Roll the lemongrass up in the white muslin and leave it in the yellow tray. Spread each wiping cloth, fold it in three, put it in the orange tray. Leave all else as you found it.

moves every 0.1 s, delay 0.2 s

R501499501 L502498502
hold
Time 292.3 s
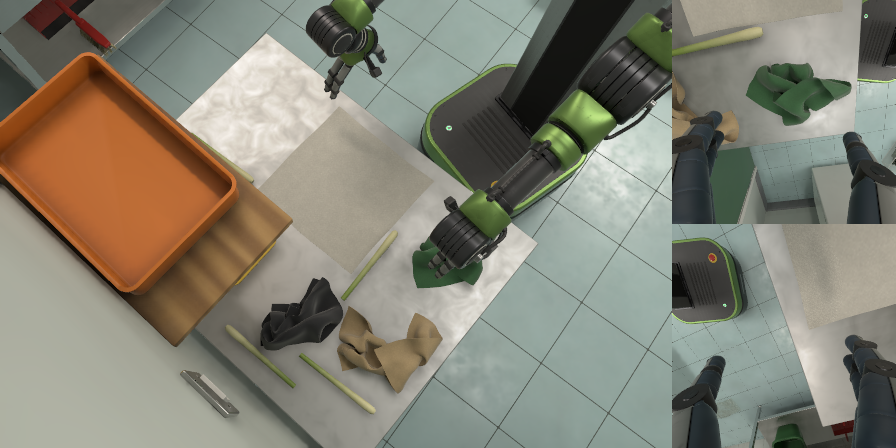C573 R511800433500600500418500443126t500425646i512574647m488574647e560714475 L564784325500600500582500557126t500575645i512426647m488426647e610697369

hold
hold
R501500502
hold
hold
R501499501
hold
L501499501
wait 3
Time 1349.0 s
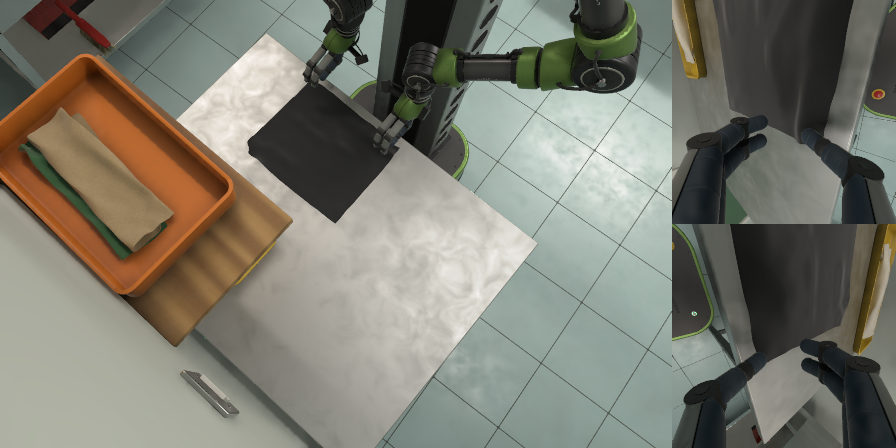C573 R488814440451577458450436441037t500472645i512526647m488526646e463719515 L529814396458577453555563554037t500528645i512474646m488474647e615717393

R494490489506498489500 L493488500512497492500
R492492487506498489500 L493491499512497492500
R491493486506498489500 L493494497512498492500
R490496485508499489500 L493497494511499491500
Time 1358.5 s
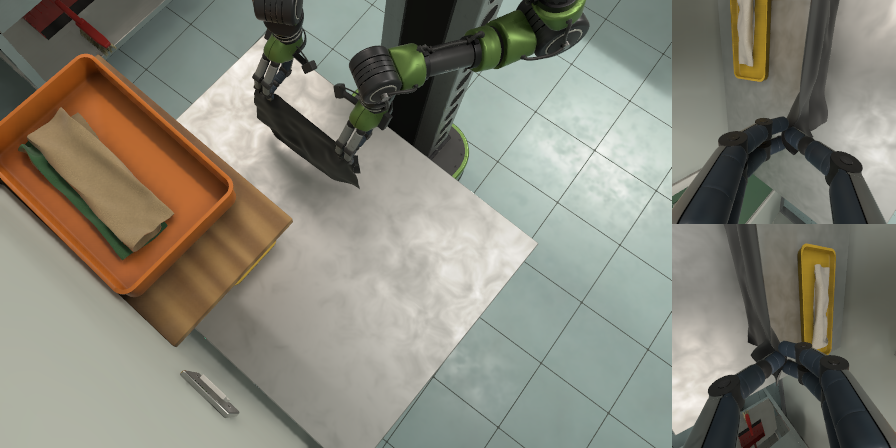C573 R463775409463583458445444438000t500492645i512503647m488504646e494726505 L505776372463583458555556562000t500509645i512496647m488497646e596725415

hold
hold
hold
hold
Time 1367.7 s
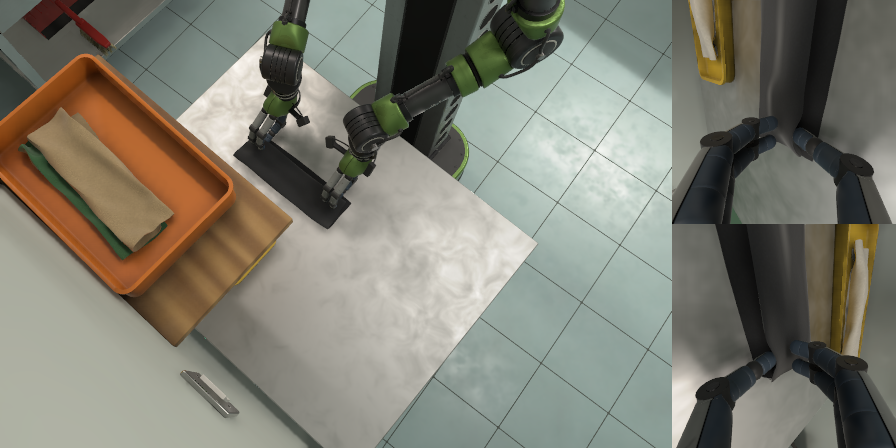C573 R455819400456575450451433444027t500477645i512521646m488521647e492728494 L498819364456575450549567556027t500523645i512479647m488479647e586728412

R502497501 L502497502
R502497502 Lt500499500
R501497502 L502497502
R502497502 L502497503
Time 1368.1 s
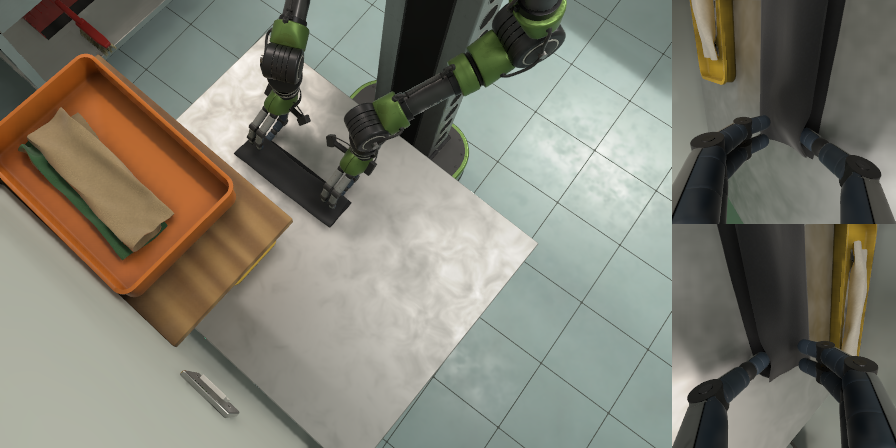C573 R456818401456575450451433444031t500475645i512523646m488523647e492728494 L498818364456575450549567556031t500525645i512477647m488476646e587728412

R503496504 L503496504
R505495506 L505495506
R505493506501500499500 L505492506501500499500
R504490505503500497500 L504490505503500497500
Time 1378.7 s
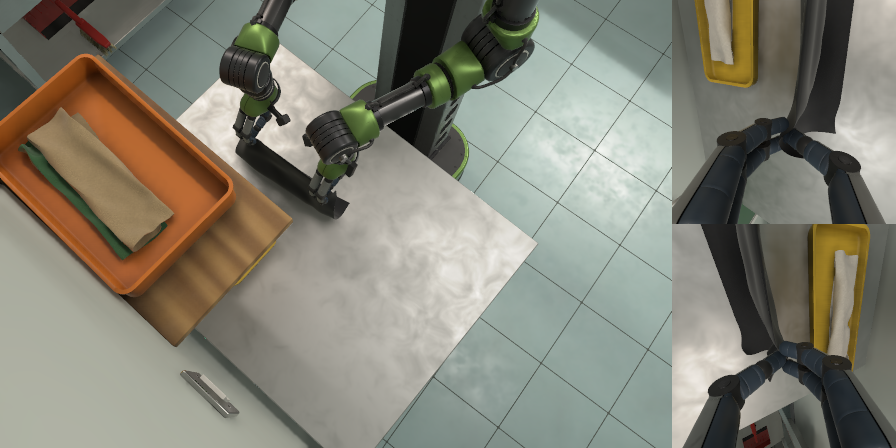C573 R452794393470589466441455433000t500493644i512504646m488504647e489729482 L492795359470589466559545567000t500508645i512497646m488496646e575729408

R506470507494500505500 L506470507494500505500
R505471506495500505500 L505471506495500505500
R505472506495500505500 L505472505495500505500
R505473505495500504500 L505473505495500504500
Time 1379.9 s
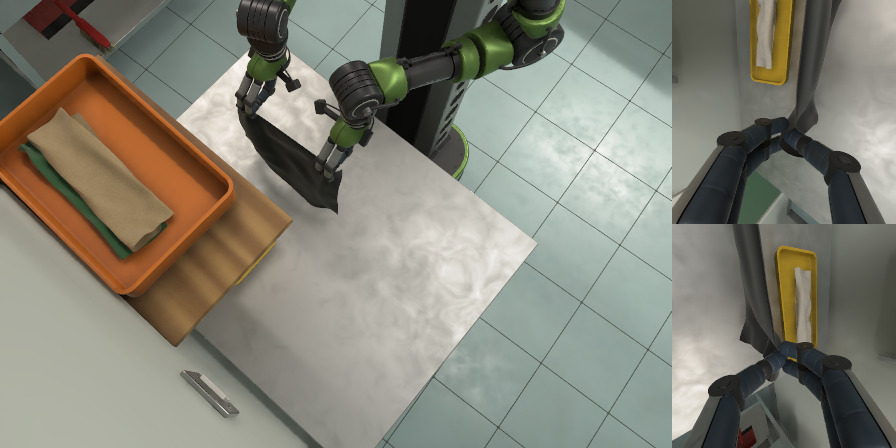C573 R455774397461580455447440440000t500493644i512504646m488504647e492728494 L495774362460580455553560560000t500508645i512497646m488496646e586728412

hold
hold
hold
hold
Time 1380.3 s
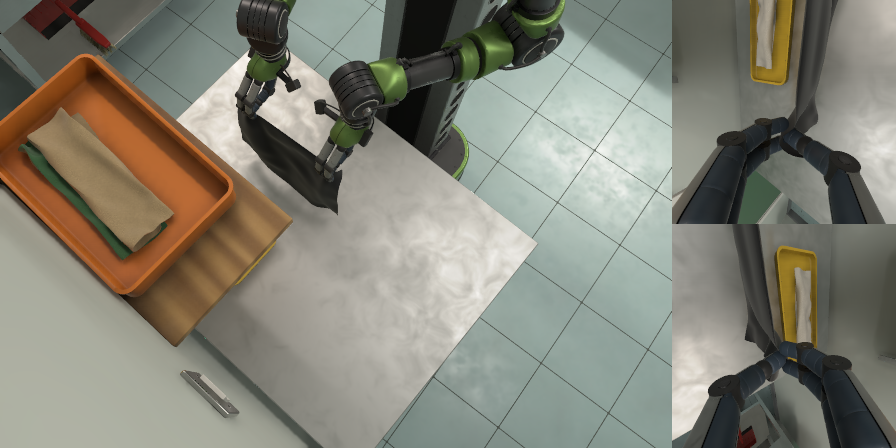C573 R455774397461580455447440440000t500493644i512504646m488504647e492728494 L495774362460580455553560560000t500508645i512497646m488496646e586728412

hold
hold
hold
hold
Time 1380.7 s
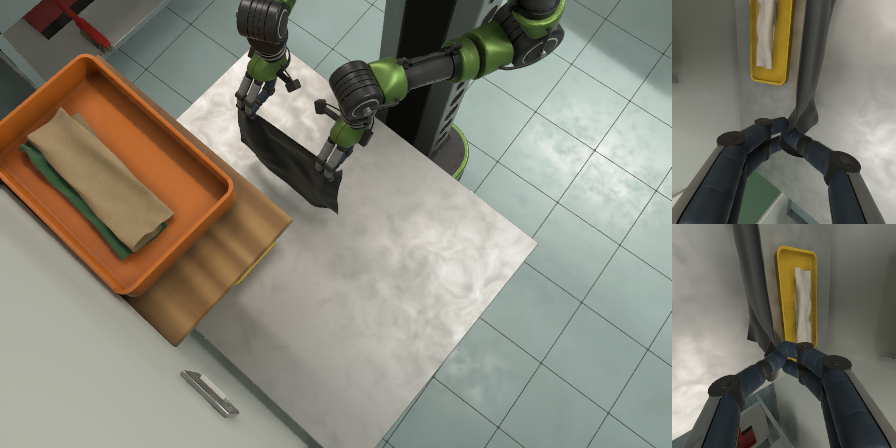C573 R455774397461580455447440440000t500493644i512504646m488504647e492728494 L495774362460580455553560560000t500508645i512497646m488496646e586728412

hold
hold
B498500500
B488499499
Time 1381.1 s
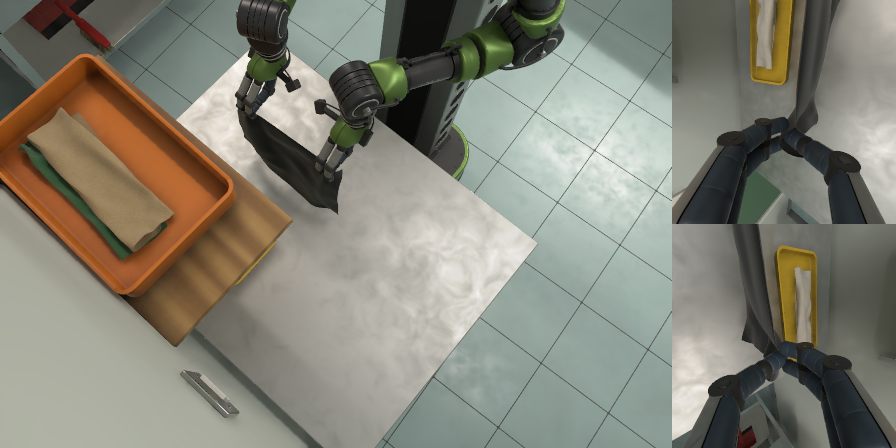C573 R455774397461580455447440440000t500493644i512504646m488504647e492728494 L495774362460580455553560560000t500508645i512497646m488496646e586728412

R501499501 B473498499
B462498499
R505496507499500501500 L505497507499500501500 B462498498
B471499498
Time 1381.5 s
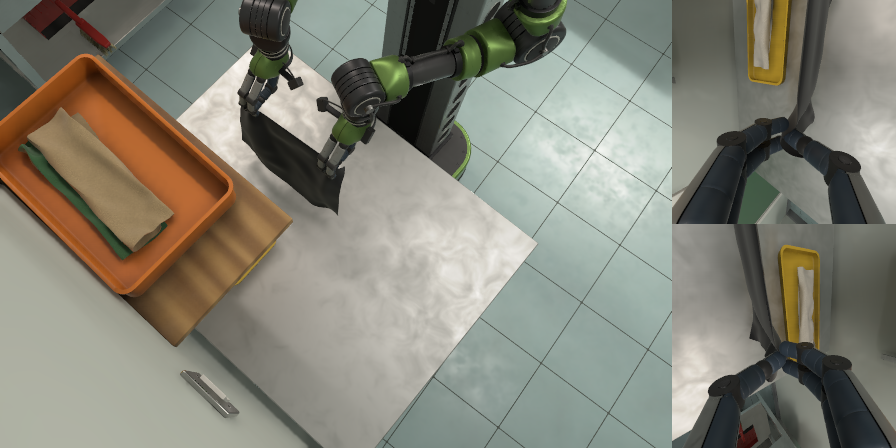C573 R458774402461581455447441440000t500493644i512504646m488504647e499728502 L498774367461581456553559560000t500508645i512497646m488496646e592728420

B487498500
B498491500
B500477500
B498463500
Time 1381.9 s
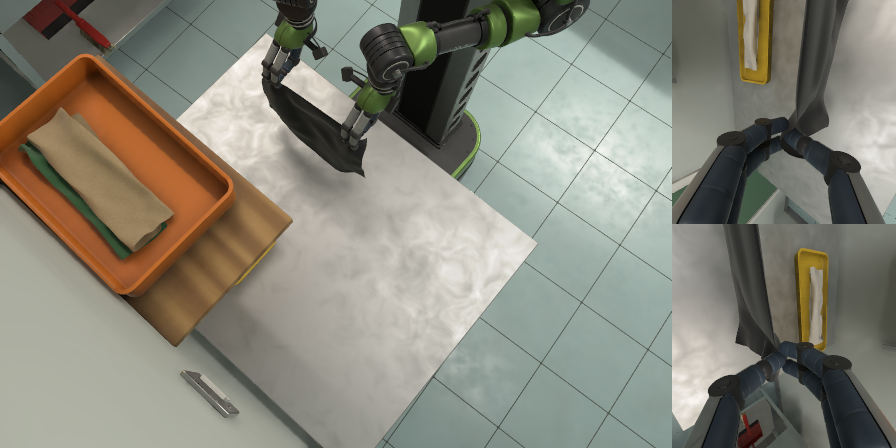C573 R468772414459579454448439441000t500493644i512504646m488504647e503728509 L507772379459579454553561559000t500508645i512497646m488496646e595728427

B497453501
B495448500
B494449500
B494456500
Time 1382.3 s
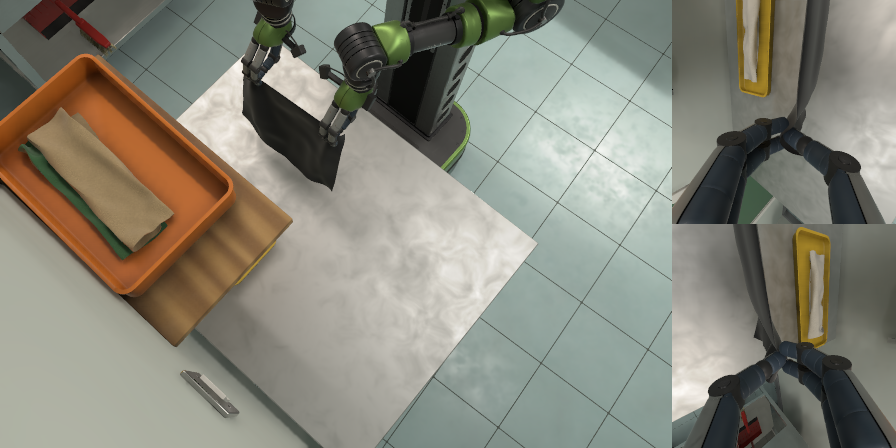C573 R452774422460580455447440440000t500493644i512504646m488504647e489728523 L492774387460580456553560560000t500508645i512497646m488496646e583728440

B496467500
B498481500
hold
hold
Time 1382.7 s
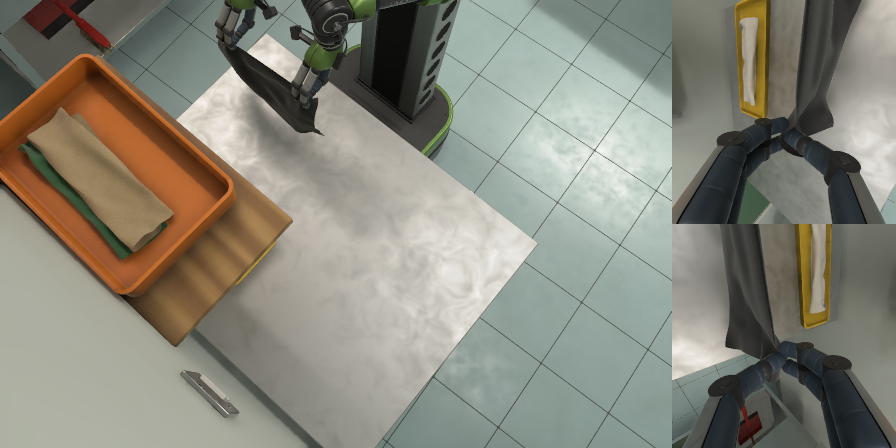C573 R441773439460580454447440441000t500493644i512504646m488504647e479728534 L481773404460580455553560559000t500508645i512497646m488496646e572728453

hold
hold
hold
hold
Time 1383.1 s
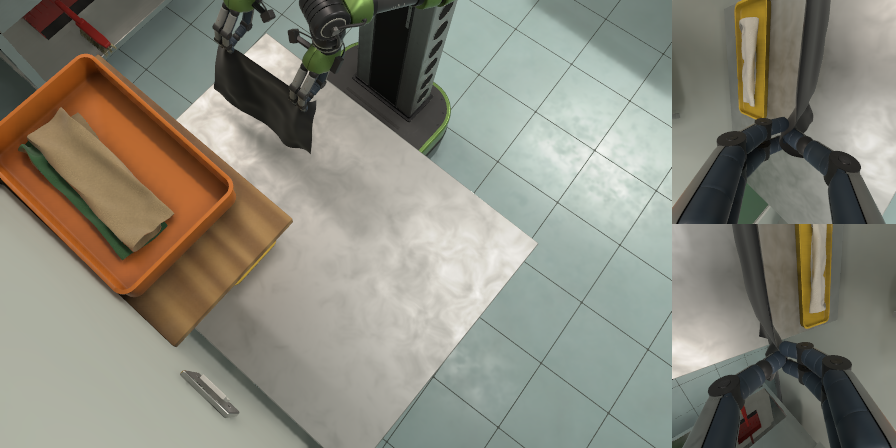C573 R442773436460580455447440440000t500493644i512504646m488504647e479728534 L482774401460580455553560560000t500508645i512497646m488496646e573728452

hold
hold
hold
hold
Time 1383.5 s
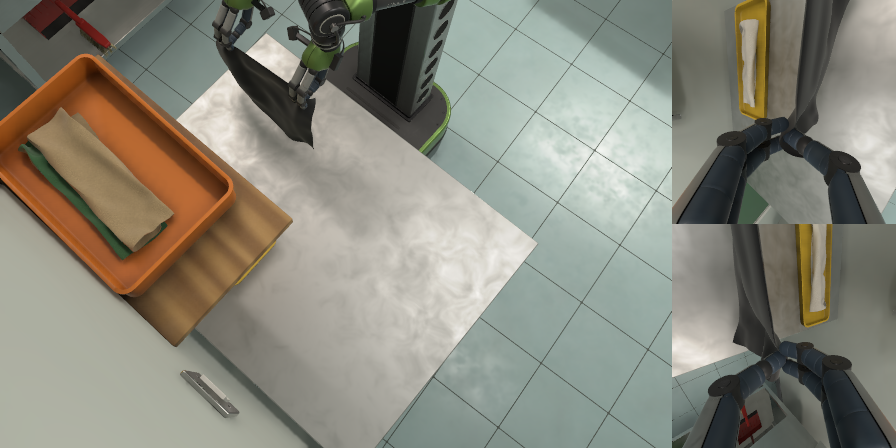C573 R441773438460580455447440440000t500493644i512504646m488504647e479728534 L481774403460580455553560560000t500508645i512497646m488496646e572728452

hold
hold
hold
hold
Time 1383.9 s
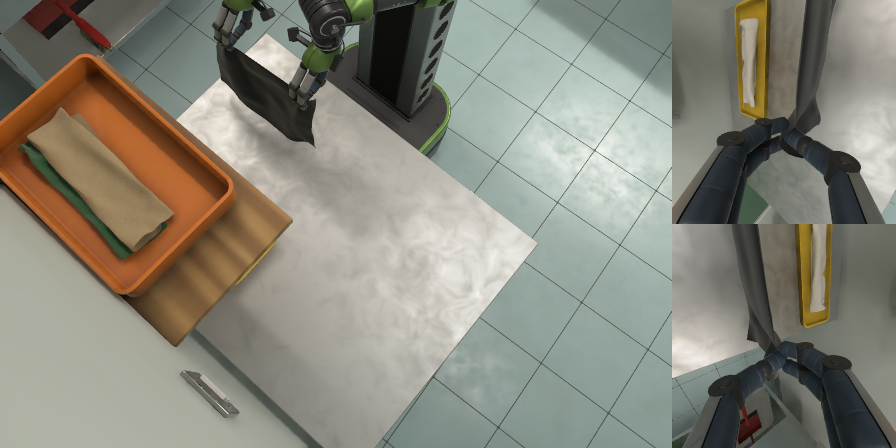C573 R441773437460580455447440440000t500493644i512504646m488504647e479728534 L481774402460580455553560560000t500508645i512497646m488496646e572728452

hold
hold
hold
hold
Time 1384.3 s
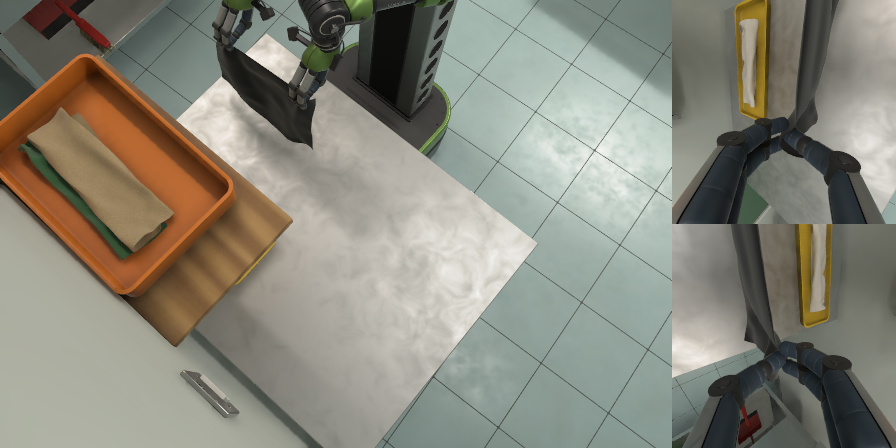C573 R441773437460580455447440440000t500493644i512504646m488504647e479728534 L481774402460580455553560560000t500508645i512497646m488496646e572728452

hold
hold
hold
hold
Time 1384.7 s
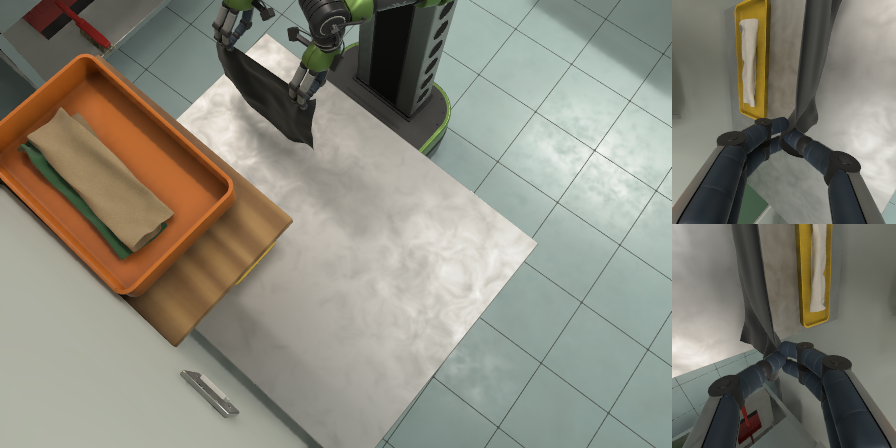C573 R441773437460580455447440440000t500493644i512504646m488504647e479728534 L481774402460580455553560560000t500508645i512497646m488496646e572728452

R499491499498500502500 L499491499498500501500
R497482498496501503500 L497482497497500503500
R495469496494501505500 L493470494494501505500
R493461494493501507500 L491461492492501507500
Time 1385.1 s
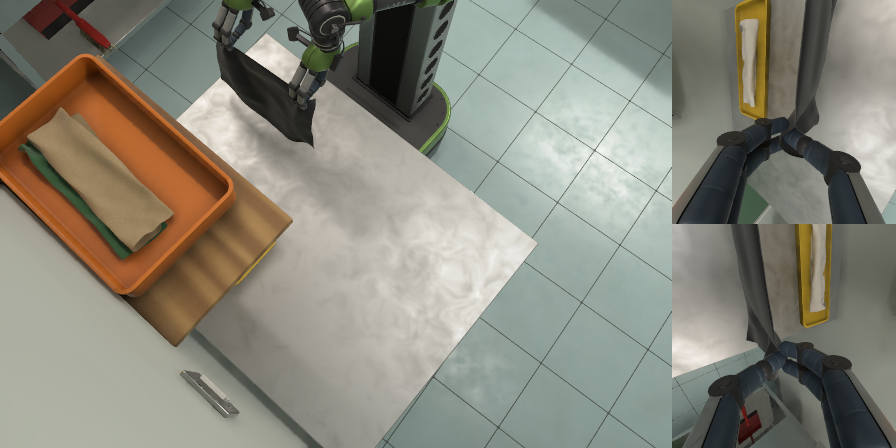C573 R441772437459579454448439441000t500493644i512504646m488504647e479728534 L481772402459579454553561559000t500508645i512497646m488496646e572728452

R491455492491501508500 L488455490491502508500
R490453490490502509500 L488453489491501509500
R489453489490502509500 L487453488491501509500
R488453488490502509500 L487454487490501508500
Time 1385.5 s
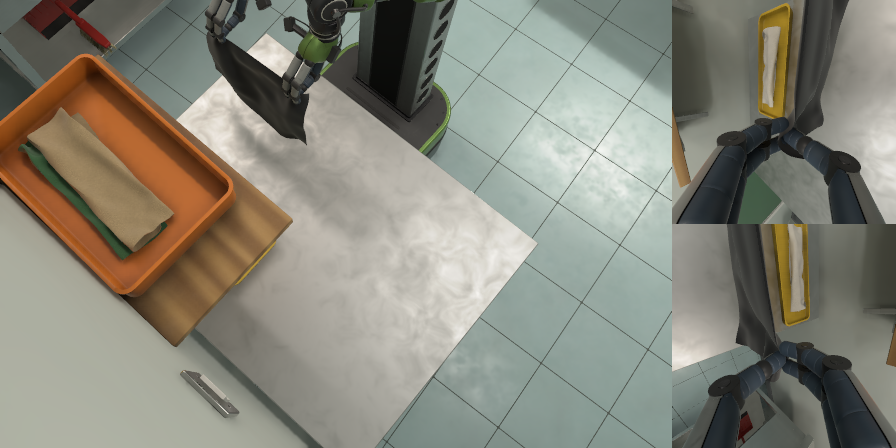C573 R438759434453571448452430447000t500493644i512504646m488504646e479728534 L477759399453571449548570553000t500508645i512497646m488496646e571728451

R488454487491501509500 L487454486490501508500
R488454487491501509500 L487454485490501508500
R487455485491500508500 L486455484491500508500
R486456483491500508500 L485456483491500508500
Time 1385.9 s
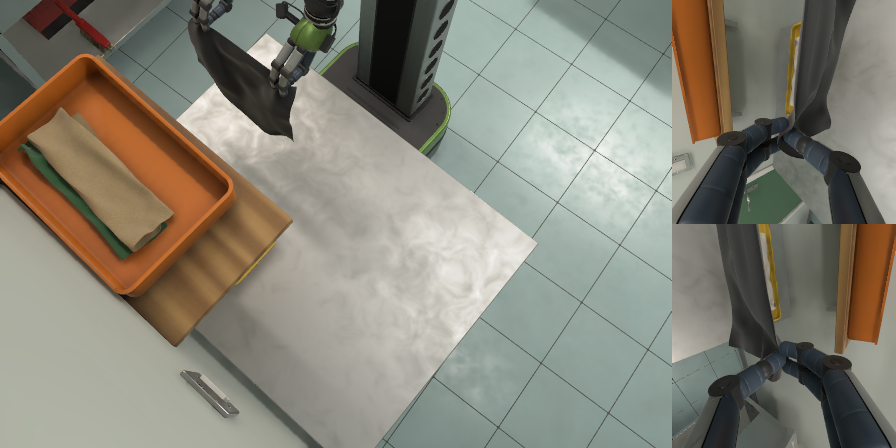C573 R433742430445560442459420457000t500493644i512504646m488504646e478729531 L472743394445560442541580544000t500508645i512497646m488496646e568729450

R484457482491500508500 L484457482492500508500
R483457481492500508500 L484457482491500508500
R483457481492500508500 L484457481491500508500
R483458481491500508500 L484457481491500508500
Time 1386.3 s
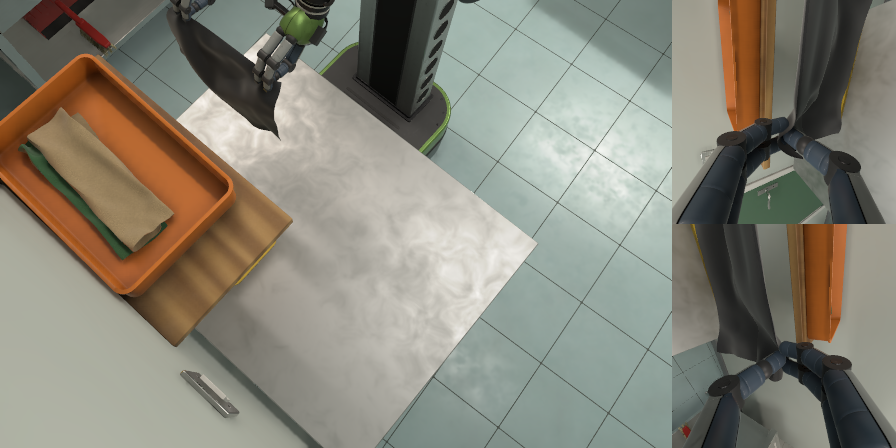C573 R428727424440548436467412465000t500493644i512504646m488504646e476729523 L466727388440549437534587535000t500508645i512497646m488496646e560729447

R484458482491501509500 L484457481491500509500
R485457483491501509500 L484456482491500509500
R487457484492500508500 L486457484492500508500
R488458486493500506500 L488457486493500507500
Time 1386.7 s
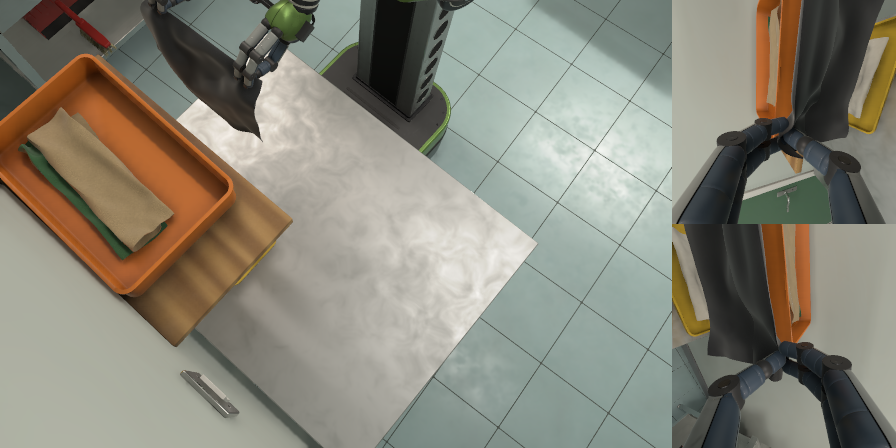C573 R422712417436535432476406475000t500493644i512503646m488504646e473729513 L460712381436536432525593526000t500508645i512497646m488496646e552729443

R489458488494500506500 L490458488494500506500
R490457490494500505500 L491458489494500505500
R491457490494500505500 L491457490494500505500
R491458490494500505500 L491457490494500505500
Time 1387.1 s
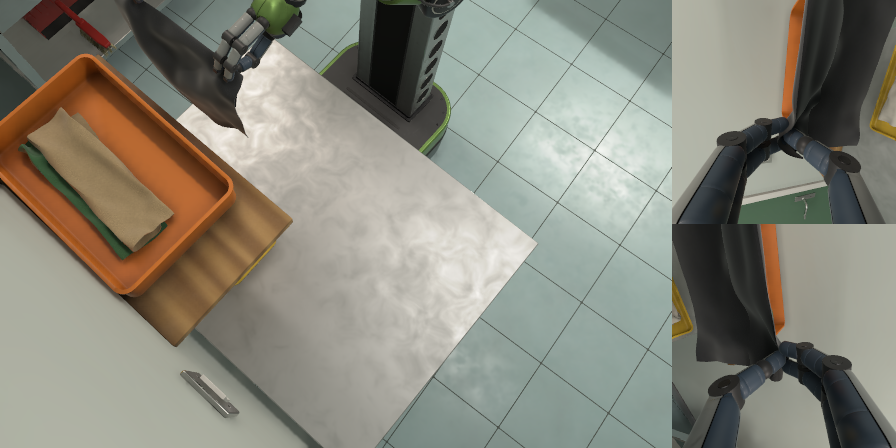C573 R417697411433525430483403482000t500493644i512503646m488504646e469728503 L456698375433525430517597518000t500508645i512497646m488496646e542728438

R489461487493500507500 L488460487493500506500
R486466483493500507500 L485465483493500506500
R481475479496500504500 L481474479
R478484475499500501500 L479483475499500501500
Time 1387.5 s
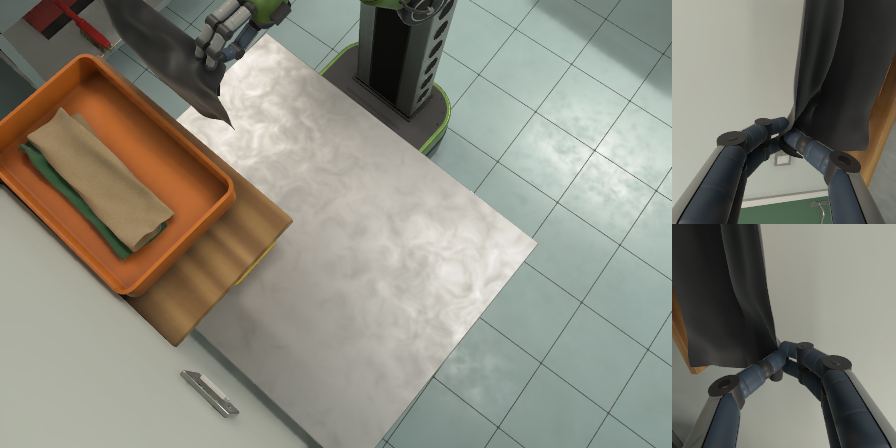C573 R413683407432515428490401489000t500493644i512503646m488504646e466726493 L452683371432515429511599511000t500508645i512497646m488496646e533726433

R476491473501500499500 L476491472
R475494471502500498500 L475494471502500499500
R475496472502500498500 L475496471502500498500
R476496473502500498500 L476496473502500498500
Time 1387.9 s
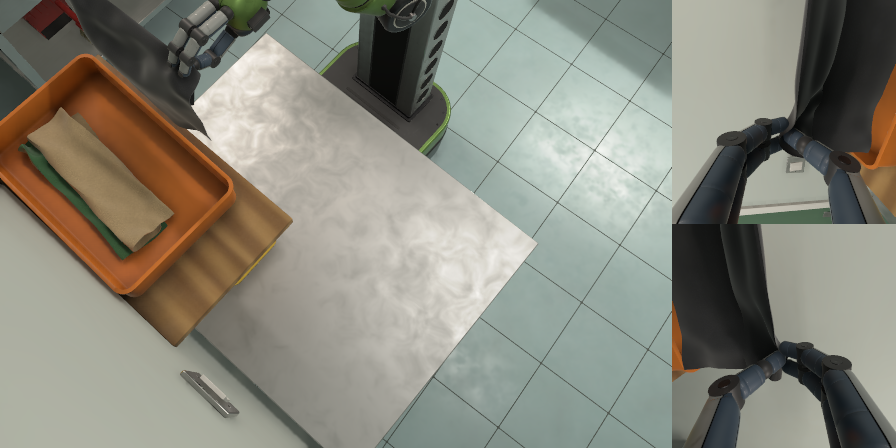C573 R405678398432513428491401491000t500493644i512503646m488504646e460721483 L444678362432513428509599509000t500508645i512497646m488496646e524721426

R478497475503500498500 L478497475503500497500
R480498477503500497500 L480498477503500497500
R482500480504500496500 L483500480504500497500
R484503482504500496500 L484502482504500496500
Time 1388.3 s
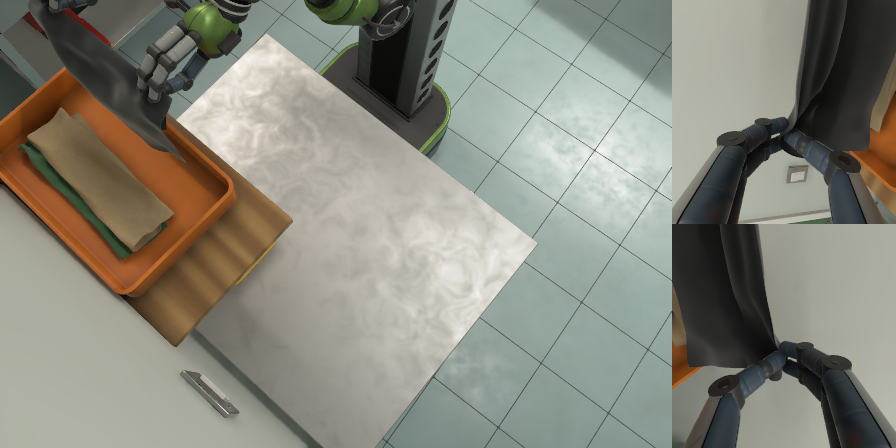C573 R396677388432517429488401488000t500493644i512503646m488504646e454716474 L435677352432517429512598513000t500508645i512497646m488496646e516716419

R485505483504500496500 L485505483504500496500
R486507483504500496500 L485507483504500496500
R486509484505500496500 L486510484505500496500
R487510486505500496500 L488510485505500496500
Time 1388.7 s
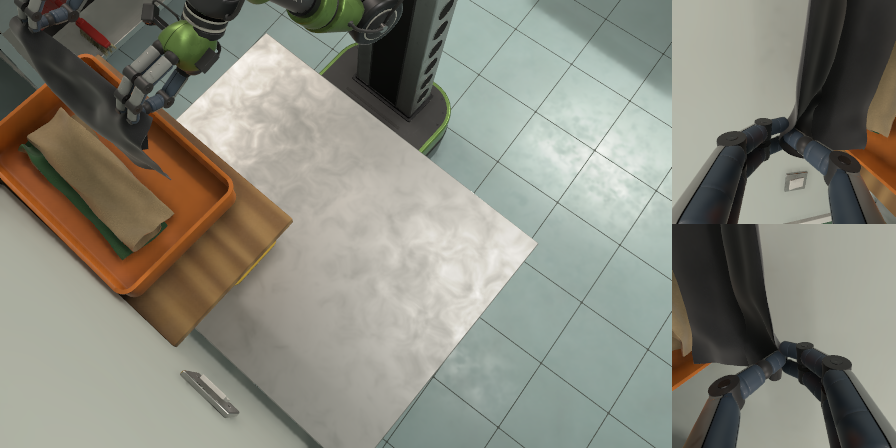C573 R390678381433524430483403483000t500493644i512503646m488504646e450712469 L429678345433524430517597517000t500508645i512497646m488496646e511711414

R490510489504500496500 L491510489504500496500
R494508493503500497500 L494508493503500497500
R497504497 L497504497
L500501499501500499500
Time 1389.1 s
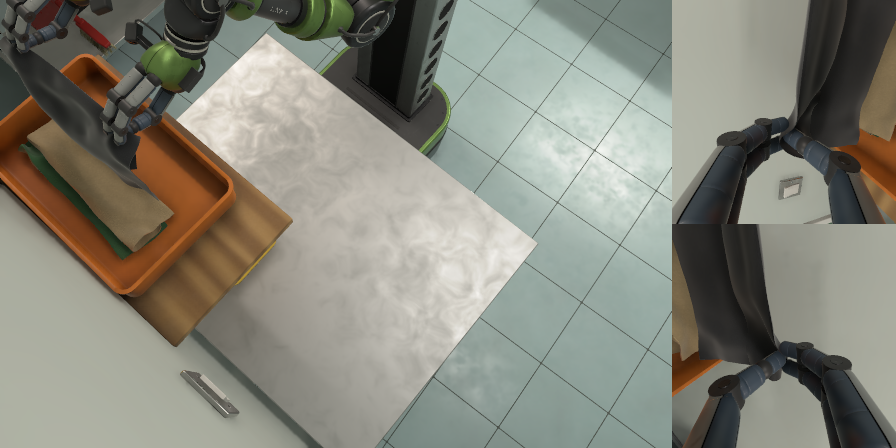C573 R386682376434531431479405478000t500493644i512503646m488504646e447708466 L424682340435531431521595522000t500508645i512497646m488496646e508708411

L501499501
hold
hold
hold
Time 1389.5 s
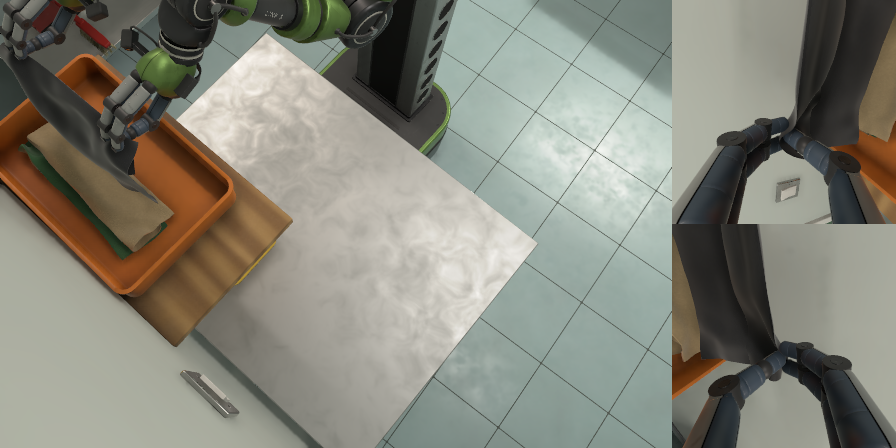C573 R385683376434532432478405477000t500493644i512503646m488504646e447708465 L424683339435533431522595524000t500508645i512497646m488496646e507707410

hold
hold
R502499502 L502499502
L502498502
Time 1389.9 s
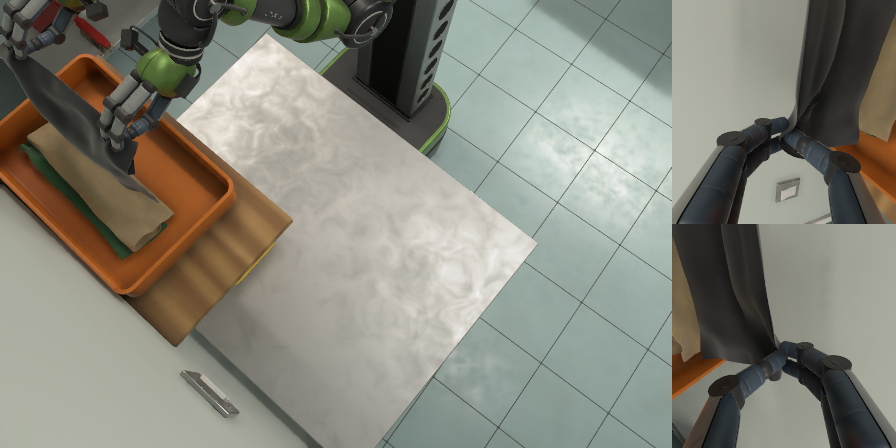C573 R385683375435532432478405477000t500493644i512503646m488504646e447708465 L424683339435533431523595524000t500508645i512497646m488496646e507707410

hold
hold
R501499501
hold
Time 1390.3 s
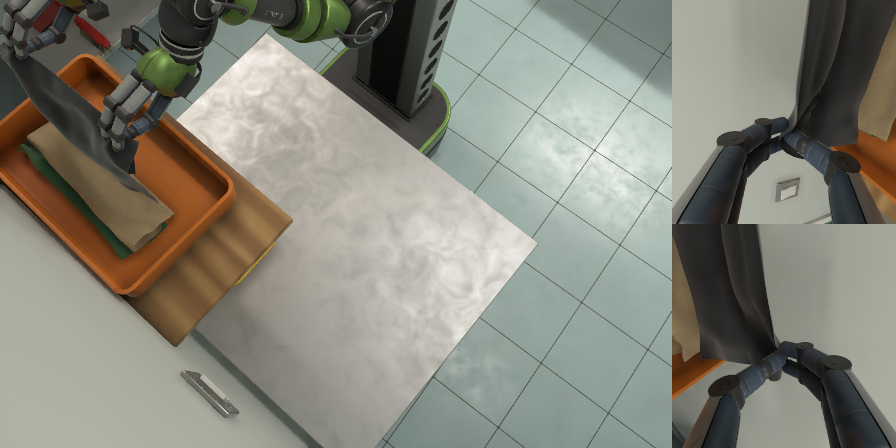C573 R385683376434532432478405477000t500493644i512503646m488504646e447708465 L424683340435533431523595524000t500508645i512497646m488496646e507707410

hold
hold
hold
hold
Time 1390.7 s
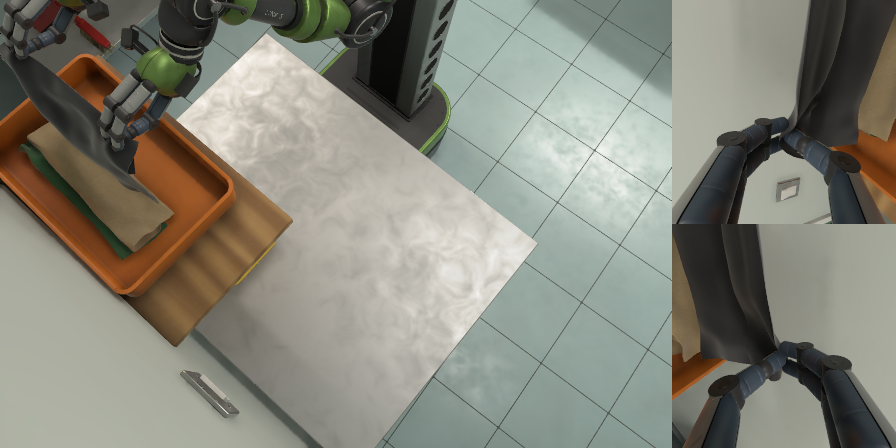C573 R385683376435532432478405477000t500493644i512503646m488504646e447708465 L424683340435533431523595524000t500508645i512497646m488496646e507707410

hold
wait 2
R501502501501500499500 L501503501501500499500
R501506501502500498500 L501506501
R500510500502500497500 L500511500502500498500
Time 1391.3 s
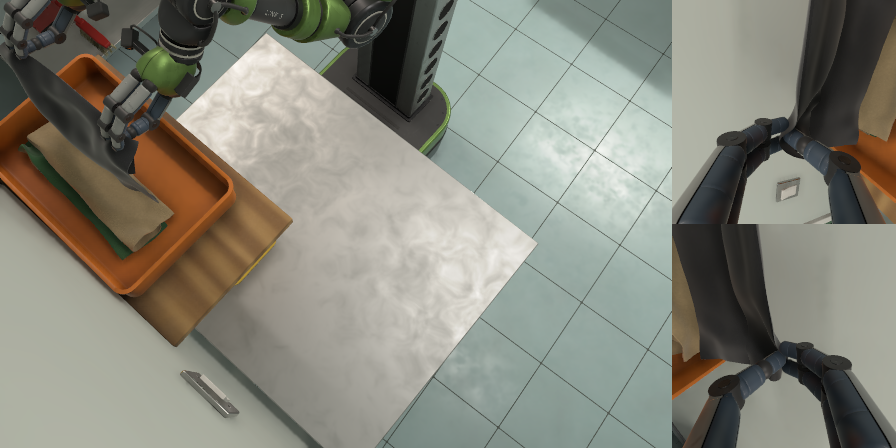C573 R385683376435533432478405476000t500493644i512503646m488504646e447708465 L424683340435533432523594524000t500508645i512497646m488496646e507707410

R500514500503500497500 L500514500503500497500
R499517499504500496500 L499517499505500496500
R498519498505500495500 L498518498505500495500
R495518495506500494500 L495518495506500494500
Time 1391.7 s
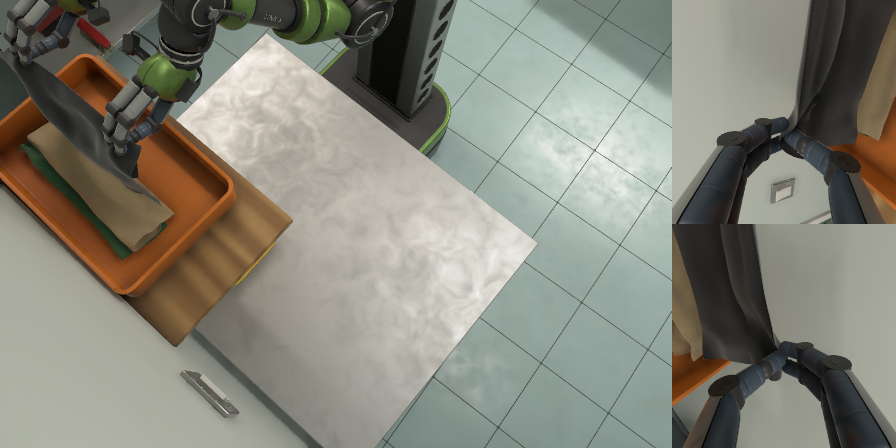C573 R385688375436537433474407473000t500493644i512503646m488504646e447708465 L423688339436537433526593527000t500508645i512497646m488496646e508708410

R493518492507500494500 L493518492507500494500
R490517489508500493500 L490517488508500493500
R488517486508500493500 L488518486508500493500
R486517485507500493500 L486517484507500493500
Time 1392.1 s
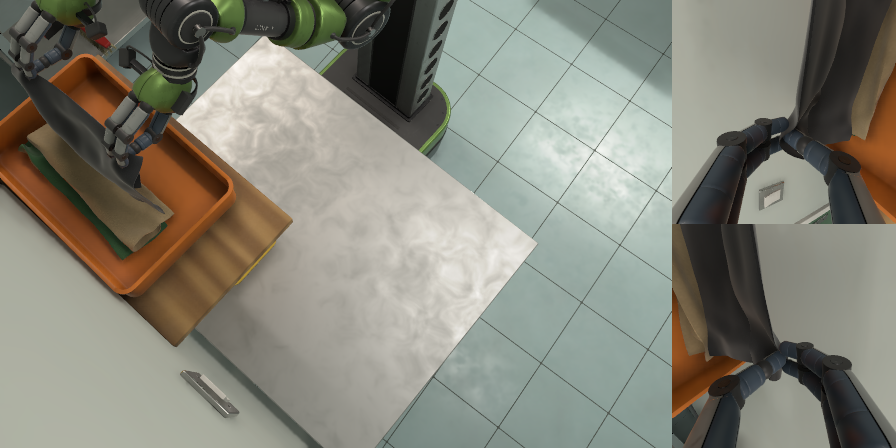C573 R383695372439547436467412466000t500493644i512504646m488504646e444705463 L421695336439547436533588534000t500508645i512497646m488496646e505704407

R485517484507500493500 L486516484507500493500
R485515484507500493500 L486515484507500494500
R486514484507500494500 L486514484507500494500
R488513486506499494500 L488513485506500494500
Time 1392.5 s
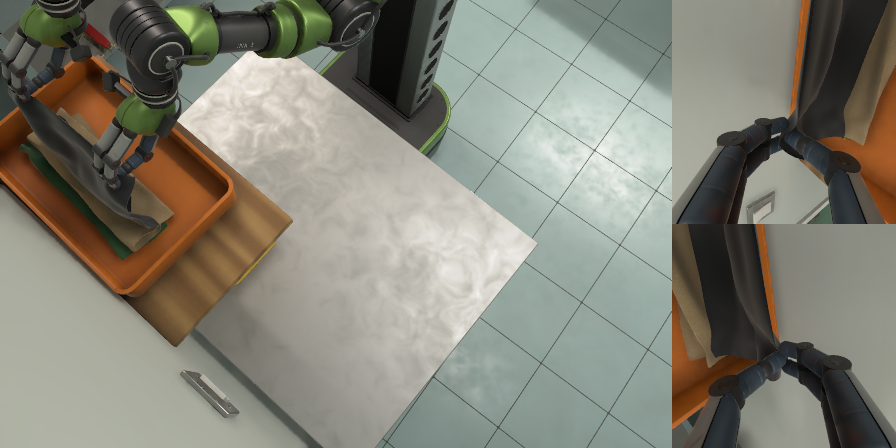C573 R377701367443558441460418458000t500494644i512504646m488504646e440698458 L416701331444558441540582542000t500508645i512497646m488496646e500697402

R489512487505499495500 L489511487505500495500
R490511489505500495500 L490511489505500495500
R490510489505500495500 L491510490505500496500
R491510489505500495500 L491510489505500495500
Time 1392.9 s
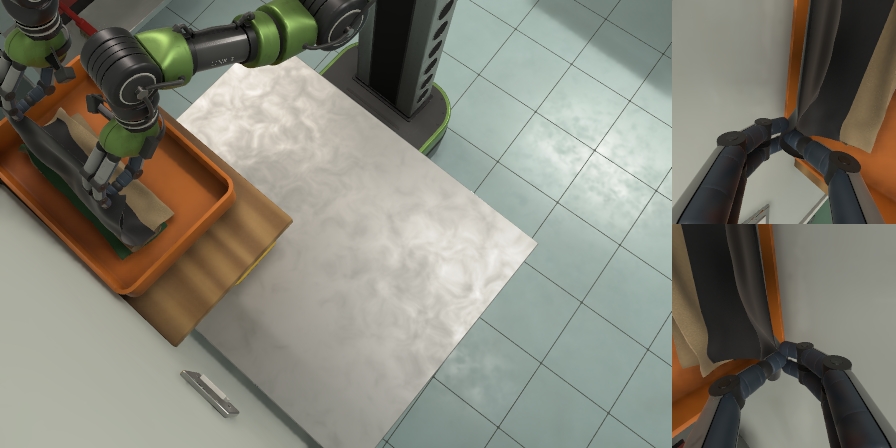C573 R373706361448565445455424453000t500494644i512504646m488504646e435690453 L411706325448565445545576547000t500508645i512497646m488496646e496689398

R491510489505500495500 L491510489505500495500
R493508492504500496500 L492508491505501496500
R495505495503500497500 L495506495504501497500
R498502498
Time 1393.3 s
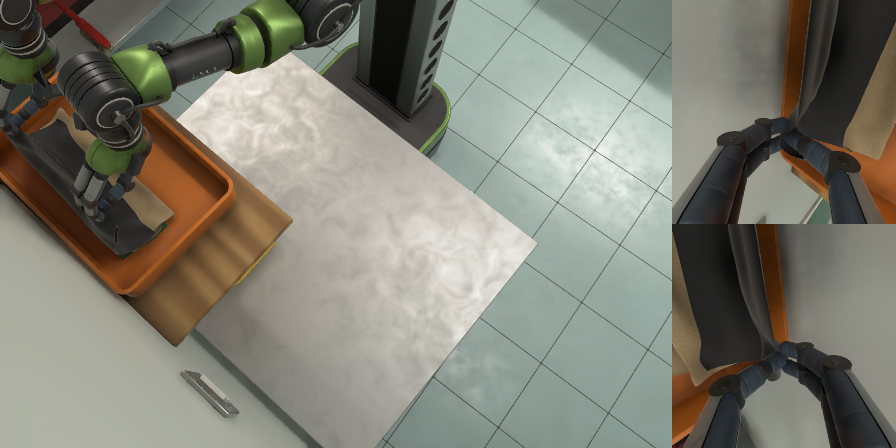C573 R369710357452571449451430448000t500494644i512504646m488504646e432681448 L407710321452571449549570552000t500508645i512497646m488496646e492680393

R500500501501500499500 L501500500
L502499501
hold
hold
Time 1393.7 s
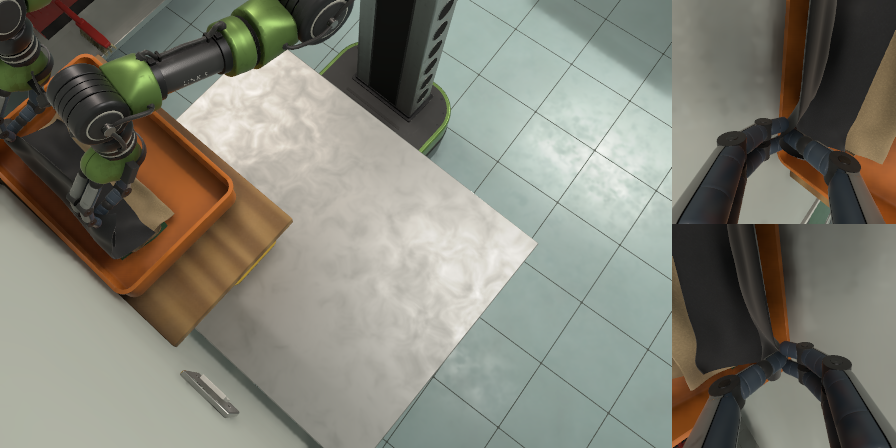C573 R368711357453573450449432447000t500494644i512504646m488504646e431678447 L407711320453573451551568553000t500508645i512497646m488496646e491677392

hold
hold
R504496504498500502500 L504495504498499501500
R507492507497499503500 L507491508497499503500
R511487512494499505500 L511487514494499505500
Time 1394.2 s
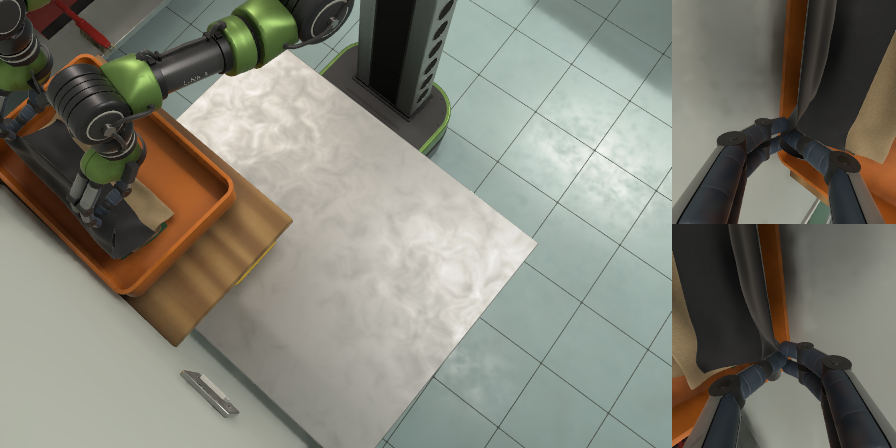C573 R368711357453573450449432447000t500494644i512504646m488504646e431679448 L407711320453573451551568553000t500508645i512497646m488496646e491677392

R514483516493499507500 L515483518492499507500
R516482519491499508500 L517481520491499508500
R517481519491499509500 L518481521491499509500
R516481518491499508500 L518481520491499508500
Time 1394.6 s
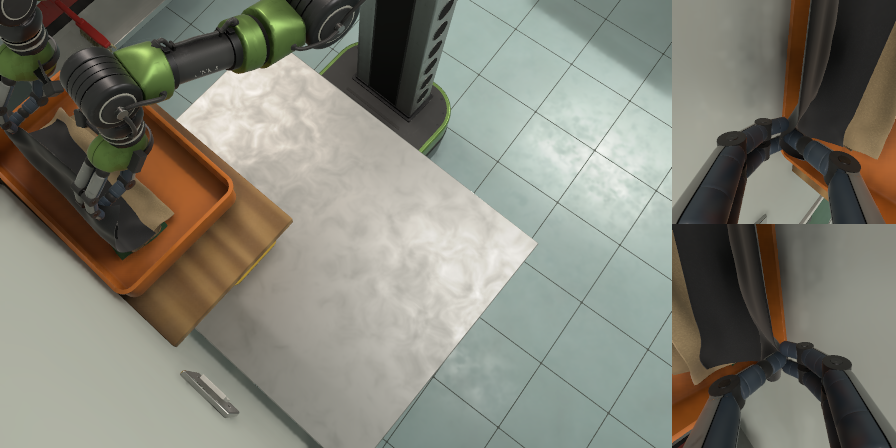C573 R372707360449567445454425452000t500494644i512504646m488504646e435690453 L410707324449566445545575548000t500508645i512497646m488496646e496689398

R516481518491499508500 L518482520491499508500
R515481518492499508500 L517482519492499507500
R515482519492499508500 L517482520492499507500
R516482519491499508500 L518483521492499508500
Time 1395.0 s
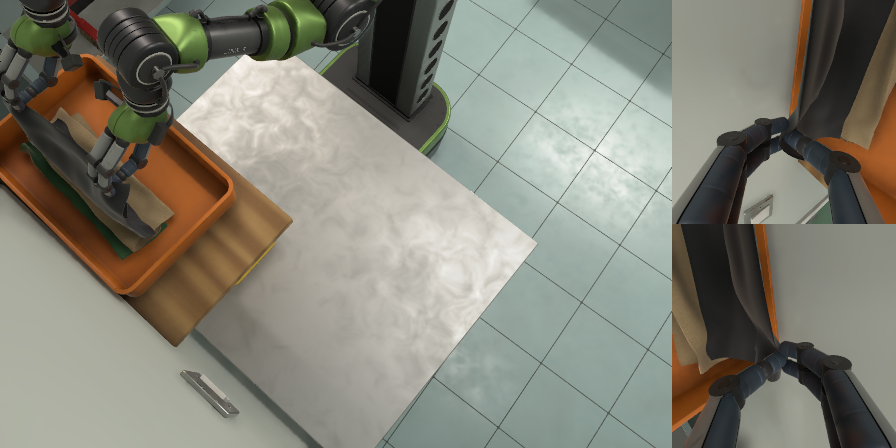C573 R377700366444555438463416460000t500494644i512504646m488504646e440700459 L416700331444555438537584540000t500508645i512497646m488496646e502700404

R516484519491499508500 L518484521491499508500
R516487518492499507500 L517487520493499506500
R514490516494499505500 L515490518495498504500
R513492515496499503500 L514493516496498503500
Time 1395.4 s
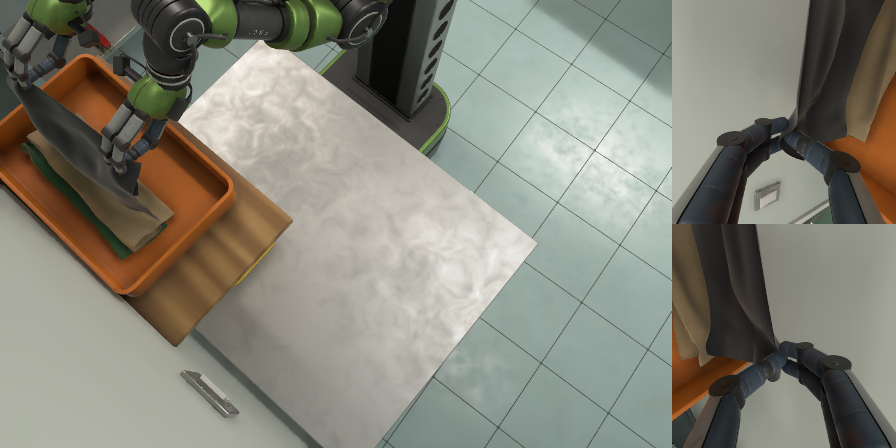C573 R382694372440543432472410468000t500494644i512504646m488504646e445707465 L422694338440543433529590532000t500508645i512497646m488496646e507707410

R511495514497498502500 L513495515497498503500
R509498511 L513496515497498503500
R506502508499498501500 L512497513497498502500
R502507502501499499500 L506504507499498500500
